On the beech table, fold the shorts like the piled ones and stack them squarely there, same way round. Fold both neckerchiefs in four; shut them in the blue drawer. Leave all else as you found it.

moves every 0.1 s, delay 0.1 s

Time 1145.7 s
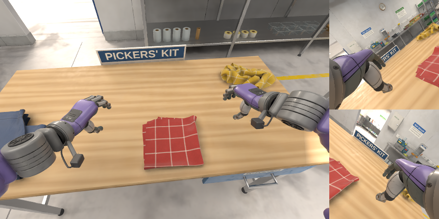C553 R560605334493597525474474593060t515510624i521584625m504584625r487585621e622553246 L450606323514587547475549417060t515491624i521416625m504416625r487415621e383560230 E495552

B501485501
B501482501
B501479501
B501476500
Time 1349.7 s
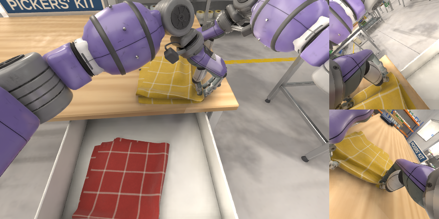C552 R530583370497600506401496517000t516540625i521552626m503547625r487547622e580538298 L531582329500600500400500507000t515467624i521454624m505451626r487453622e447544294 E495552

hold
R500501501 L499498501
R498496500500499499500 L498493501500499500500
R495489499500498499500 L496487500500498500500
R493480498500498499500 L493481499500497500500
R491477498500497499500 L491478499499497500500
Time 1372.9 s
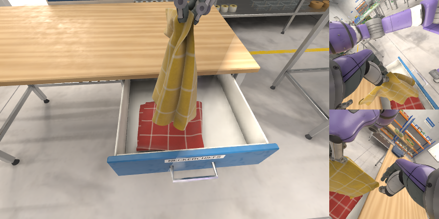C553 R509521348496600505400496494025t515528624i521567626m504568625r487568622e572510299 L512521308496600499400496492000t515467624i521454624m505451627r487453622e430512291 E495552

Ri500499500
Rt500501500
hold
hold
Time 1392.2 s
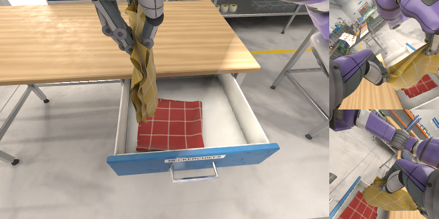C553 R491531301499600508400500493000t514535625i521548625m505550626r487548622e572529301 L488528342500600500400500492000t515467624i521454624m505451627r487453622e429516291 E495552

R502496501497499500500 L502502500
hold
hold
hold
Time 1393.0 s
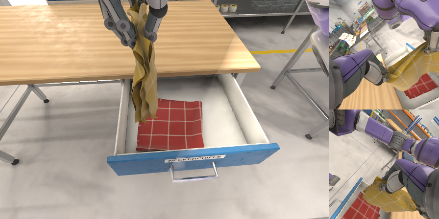C553 R492529302499600504400500492000t514535625i521548625m505550626r487548622e572529301 L489529342500600500400500492000t515467624i521454624m505451627r487453622e430517291 E495552

R500499500
hold
hold
hold
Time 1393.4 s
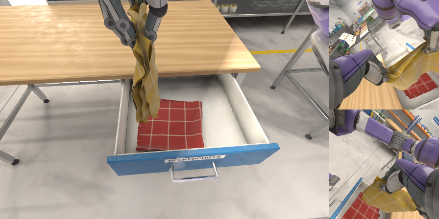C553 R492529302499600504400500492000t514535625i521548625m505550626r487548622e572529301 L489529342500600500400500492000t515467624i521454624m505451627r487453622e430517291 E495552

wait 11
R499503499 L498504500
R497507499 L497507500
R495511500499500500500 L495511500501500500500
R494513500499500501500 L493513499
R493516500 L492517499501500501500
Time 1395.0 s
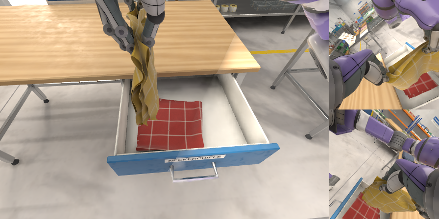C553 R491532301499600503400500492000t514535625i521548625m505550626r487548622e571530301 L488532342499600500400500492000t515467624i521454624m505451627r487453622e428519291 E495552

R492519500500500502500 L492520499501500501500
R491523500499500502500 L491522499501500501500
R491525500499500503500 L491525499502500502500
R492526500e504517496 L491526499e487512494
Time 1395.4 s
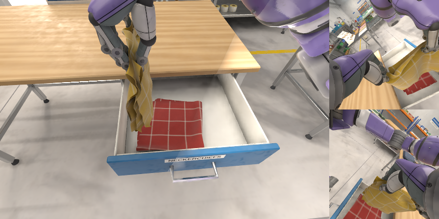C553 R488538301497600503400497492000t514535625i521548625m505550626r487548622e571536301 L485538342498600501400499492000t515467624i521453624m505451627r487453622e423524289 E495552

R493526500500500502500e505516496 L492526499501500501500
R493526499499500503500 L493526499500500501500
R493527499499500503500 L493527499500500502500
R494527500500500503500 L494527500
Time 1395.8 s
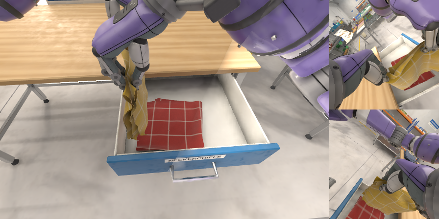C553 R484550301493600501401493492000t514535625i521548625m505550626r487548622e573544299 L481550341496600503400496492000t515466624i521453624m505451627r487453622e418530287 E495552

R496526500 L495527500500500502500
R500527500500501503500 L499527500
R505525500500501504500 L505525500500500502500
R512523501500500504500 L513523501500500503500
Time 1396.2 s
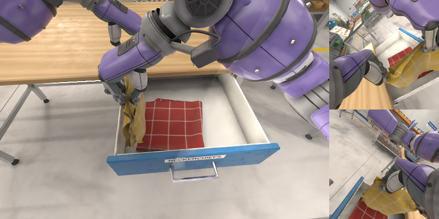C553 R482562301490599501401490492000t514535625i521548625m505550626r487548622e575552296 L479562341493600503401494492000t515466624i521453624m505451627r487453622e417536285 E495552

R518520501500500504500 L518520502500500503500e511503505
R522515502500500504500 L522515502
R525511501500500503500 L525510502500500501500
R526509502499500502500 L526509502500500501500
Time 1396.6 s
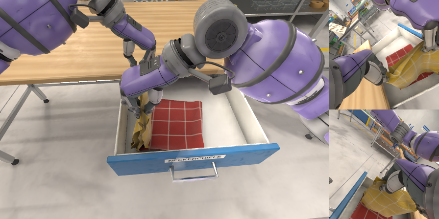C553 R489571302483599501402484493000t514535625i521548625m505550626r487548622e584559288 L486571342490599503401490492000t515466624i521453624m505451627r487453622e421538287 E495552

R527509502499500502500 L526509502500500501500
R526511502500500502500 L526511502
R524512502500500502500 L524512501500500501500
R522512502 L522513501
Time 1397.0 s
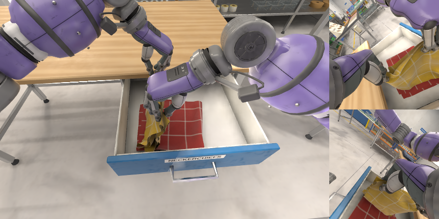C553 R500575303480598500402480493000t514535625i521548625m505550626r487548622e595561280 L496575342488599502401489492000t515466624i521453624m505451627r487453622e429540290 E495552

R520512502500500501500 L520512502501500501500
R517511501500500501500 L516511502
R514510501 L513510501500500501500
R511508501500500501500 L510508501
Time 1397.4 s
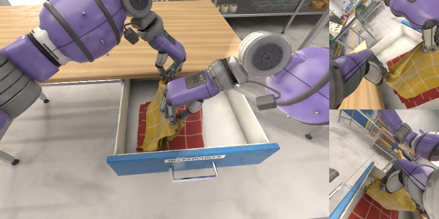C553 R508580303478598500403478493000t514535625i521548625m505550626r487548622e602561273 L505580343487599503401487492000t515466624i521453624m505451627r487453622e436542292 E495552

R508506501 L508506501
hold
hold
hold
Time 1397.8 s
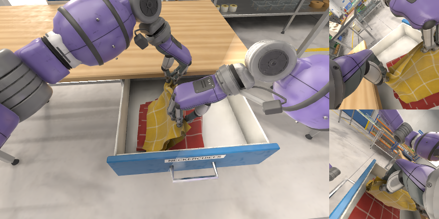C553 R511582304477597500403477493000t514535625i521548625m505550626r487548622e605561270 L508582343486599502401487492000t515466624i521453624m505451627r487453622e439542293 E495552

L500500500
hold
R502501500 L502501500
R504503500 L504503500
R508506500 L508506501
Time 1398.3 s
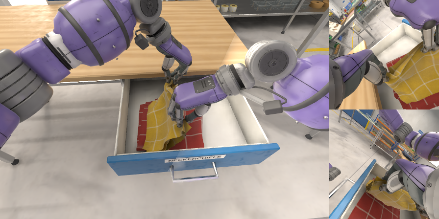C553 R512582304477597500403478492000t514535625i521548625m505550626r487548622e605561270 L508582343487599502401487492000t515466624i521453624m505451627r487453622e439543293 E495552

R511508501 L511508501
R514510501 L514510501
R516512501 L516512501
R517513501 L517513501e514502501
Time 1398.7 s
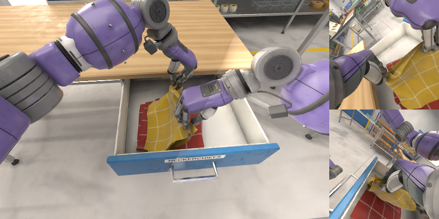C553 R517586304477597500403477492000t514535625i521548625m505550626r487548622e608561267 L514586344487599502401487492000t515466624i521453624m505451627r487453622e443544293 E495552

R516513501 L516514501e513502501
R516514501e509494490 L515514502501500499500
R516515501 L515515502
R516515501 L515515502500500499500
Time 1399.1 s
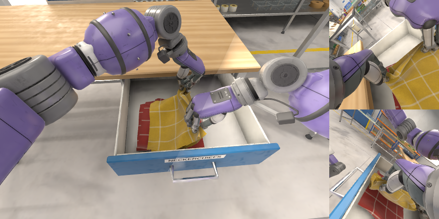C553 R524592304477597500403477493000t514535625i521548625m505550626r487548622e612560261 L520592344487599503401487492000t515466624i521453624m505451627r487453622e449545293 E495552

R515516501 L515516501500500499500
R514516501 L514516501
R514516501 L513517501501500499500
R514517501 L513518501e513502499
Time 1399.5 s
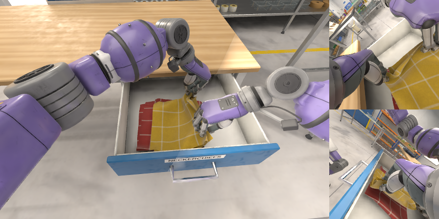C553 R529598305477597500403477493000t514535625i521548625m505550626r487548622e614559257 L526598345488599503401488492000t515466624i521453624m505451627r487453622e456548293 E495552

R513517501 L512518501500500499500e513498500
R512516501500500499500 L511516501e514497500
R511515501 L510515501e514500499
R508512501500500499500 L508513501e512502498
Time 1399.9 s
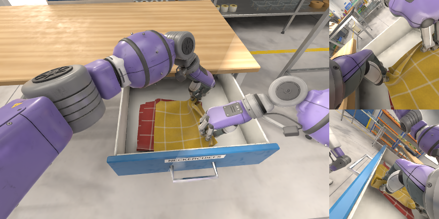C553 R535606305478598500403478492000t514535625i521548625m505550626r487548622e616559254 L532606345489599503401489492000t515466624i521453624m505451627r487453622e461548292 E495552

R506510500500500499500 L506511500
R504506500 L503506500
hold
hold
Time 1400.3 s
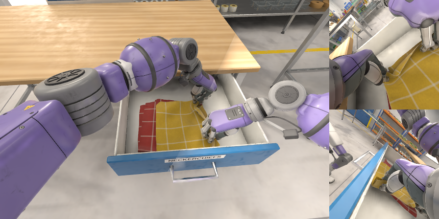C553 R538610306479598500403479492000t514535625i521548625m505550626r487548622e616560253 L534610345489599503401489492000t515466624i521453624m505451627r487453622e465549292 E495552

hold
hold
Rt506538481i497480490m500488493r500501500 Lt505462481i497519489m500512492r500498500
Rt503521491i499495496m499499496r500508500 Lt503479492i499504497m499499497r500492500
Rt501499498i500513501m498511498r500516500 Lt501500499i500486501m499487499r500483500
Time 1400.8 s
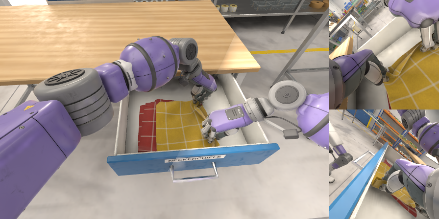C553 R538610306479598500403479492000t515535625i521548625m506550626r487548622e616560253 L534610345489599503401490492000t515466624i521453625m505451627r487453622e465549292 E495552

Rt500491499i500518501m498514499r500517500 Lt500508500i500482501m499484499r500482500
Rt501487501i500518500m499516500 Lt500512501i500482500m500485499
Rt500490501i500510500m500509501r500506500 Lt500509501i500490500m500492500
Rt500497501i500503500m499503501 Li500497500m500498500
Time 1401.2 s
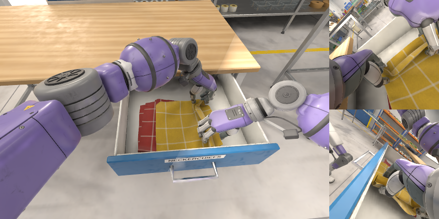C553 R538609306479598500403479492025t515527624i521567625m504567625r487566622e616560253 L534610345489599503401490492025t515473624i521433625m504433625r487433622e465549292 E495552

Ri500499500m500499500
Rt500501500 Li500501500
Lt500499500
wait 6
R503499500500500499500 L503498501
R507497501 L507496501501499499500
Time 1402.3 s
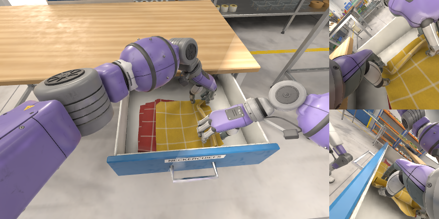C553 R538610306479598500403479493026t515527624i521567625m504567625r487568622e616560253 L534610345489599503401490492026t515473624i521432625m504432625r487432622e465549292 E495552

R511495501 L509492501502498499500
R513493501500500499500 L508489500502497499500
R511489501500500498500 L506485500501497499500
R509484501500500497500 L504481499501497498500
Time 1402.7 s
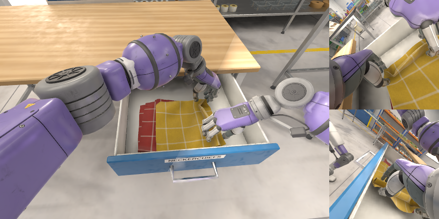C553 R542608306480598500402480493026t515527624i521567625m504567625r487568622e617557252 L537607346490599504401491489026t515473624i521432625m504432625r487432622e466548292 E495552

R507481500500500497500 L503479499501497498500
R506479500 L501479499501498499500e490485505
R505479500500500498500 L500479498501498500500e490481505
R504480500500501498500 L498479498500498499500e489484504
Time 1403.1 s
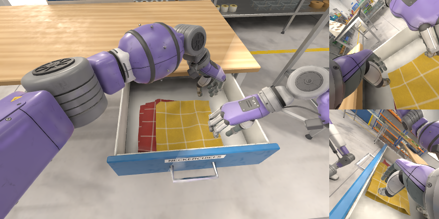C553 R545600306484599500402484493026t515527624i521567625m504567625r487568622e619553252 L538598345492600506401493485026t515473624i521432625m504432625r487432622e463544293 E495552

R503480499 L497480497e489488502
R503479499500501499500 L494481497500498499500
R503479499 L493480496
R503479499500501498500 L492480496500498499500
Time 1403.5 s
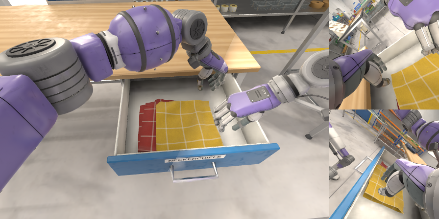C553 R547591306486599501401486494026t515527624i521567625m504567625r487568622e621548252 L537590344493600506402494483026t515473624i521432625m504432625r487432622e458538295 E495552

R502480499 L491481495
R502479499500501499500 L489482495500498499500
R502481499500501499500 L489483495
R501484499 L490486495500499499500
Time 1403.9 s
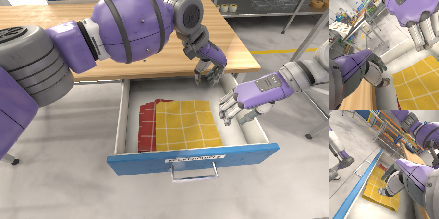C553 R548582305488599501401488495026t515527624i521567625m504567625r487568622e622545252 L533582342494600506402496480026t515473624i521432625m504432625r487432622e451534295 E495552

R501487499500500499500 L491489496
R500491499 L493492497500499500500
R500495500
L499499500
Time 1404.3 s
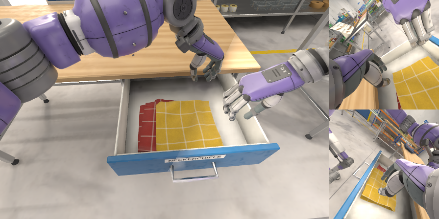C553 R548577305489599502401489495026t515527624i521567625m504567625r487568622e622543252 L529577340495600506402497479026t515473624i521432625m504432625r487432622e446532295 E495552

hold
hold
hold
B492500500
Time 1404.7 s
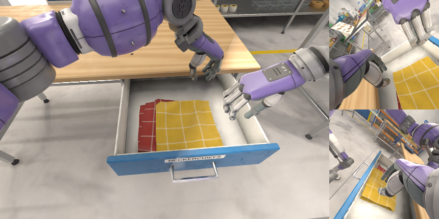C553 R548576305489599501401489495026t515527624i521567625m504567625r487568622e622543252 L529576341495600506402496478026t515473624i521432625m504432625r487432622e445532295 E495552

B478500500
B462500500
B450500500
B443500499
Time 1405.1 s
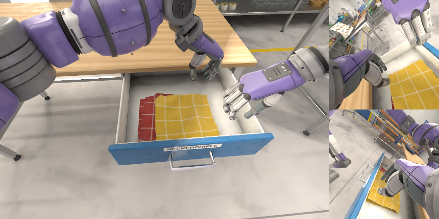C553 R548576305489599501401489495026t515527624i521567625m504567625r487568622e622543255 L529577340495600506402496479026t515473624i521432625m504432625r487432622e445532298 E495552

B441500499
B443500500
B451500500
B464500500
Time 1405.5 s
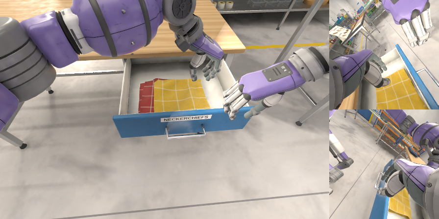C552 R548576305489599501401489495026t515527624i521567625m504567625r487568622e622543253 L529576341495600506402496479026t515473624i521432625m504432625r487432622e445532295 E495552

B480500500
hold
hold
hold
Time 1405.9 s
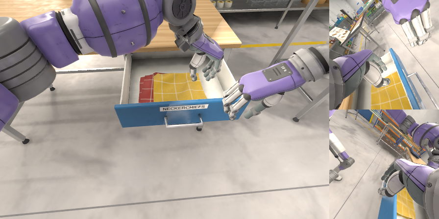C552 R548576305489599502401489495026t515527624i521567625m504567625r487568622e622543252 L529576341495600507402496478026t515473624i521432625m504432625r487432622e445532295 E495552

hold
hold
hold
hold
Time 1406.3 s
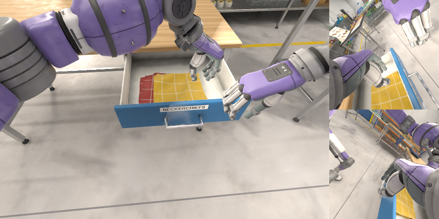C553 R548576305489599501401489495026t515527624i521567625m504567625r487568622e622543252 L529576341495600506402496478026t515473624i521432625m504432625r487432622e445532295 E495552

R499504500500502501500t500498500i500502500m500502500r500502500 L495499499500499499500
R498507501500505501500t500496500i500504500m500504500r500504500 L489498497500498499500
R497511501500508501500t500496500 L483497496500496498500
R496514502500510502500 L479497495499495498500
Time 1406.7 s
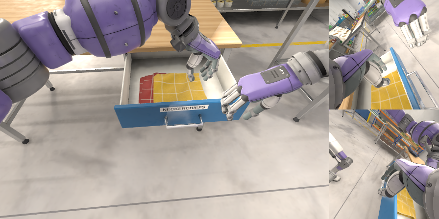C553 R548578305488599502401488500031t515524624i521570625m504570625r487571622e622543251 L526576340496600506403497477026t515473624i521432625m504432625r487432622e443532295 E495552

R495517502500512503500 L475496494499494497500
R494519502500514504500 L471495493499494497500
R493521502500516504500 L466495491499493496500e461498487
R491521502500517504500 L463495490499492496500e459498484
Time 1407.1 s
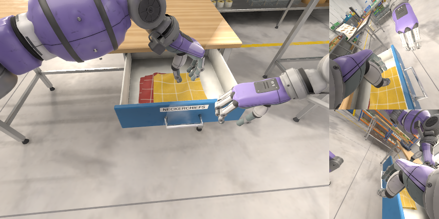C553 R545586306484599504403484518034t515522624i521571625m504571625r487572622e624542247 L515574337500600505405502468026t515473624i521432625m504432625r487432622e431533292 E495552

R491518503501517504500 L461495490499491496500
R490515502502517504500 L462496490499491496500
R489513502504518505500 L461496490499491496500
R488512501505517506500 L463497489499492497500
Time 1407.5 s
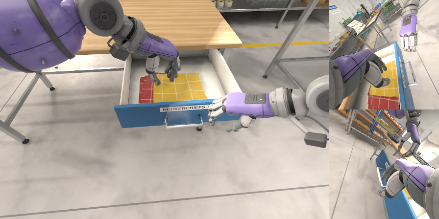C553 R541593308480598510412478542034t515522624i521571625m504571625r487572622e625541244 L499572332506600505411507456026t515473624i521432625m504432625r487432622e413533284 E495552

R487511500505516507500 L462497489500490497500
R486510499506516507500 L462498488501488498500e467497470
R485509499506516506500 L462498488502488498500e467496467
R485508500506516506500 L463498488502488498500e471497467
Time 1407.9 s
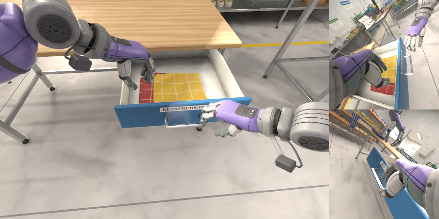C553 R535598308475594523426466559034t515522624i521571625m504571625r487572622e625544242 L484571328509599507419511443026t515473624i521432625m504432625r487432622e399534272 E495552

R485507502506517506500 L462499488502488498500
R486506502507518506500 L462498488502488498500
R487506501507517506500 L462498487502488498500
R488505501506517506500 L463498488502488498500
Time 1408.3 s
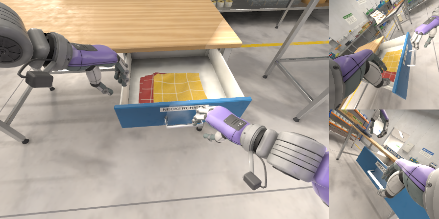C553 R529600309474589537446455571034t515522624i521571625m504571625r487572622e619563234 L468570323510599512430516430026t515473624i521432625m504432625r487432622e387533257 E495552

R487505502507517505500 L462499487502488498500
R487504502509516503500 L463499488502488499500
R487504501510516502500 L463499488502488499500
R487503501509515502500 L464499487502488498500
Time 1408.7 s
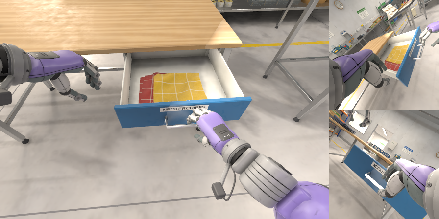C553 R524602310478582552467443576034t515522624i521571625m504571625r487572622e602585219 L452569318510598518445520419026t515473624i521432625m504432625r487432622e380531240 E495552

R488503501508514502500 L466499488502489498500
R489503502508513502500 L469500489502490498500
R491502502507512502500 L474500491501491499500
R492501501505510501500 L478500492501493499500
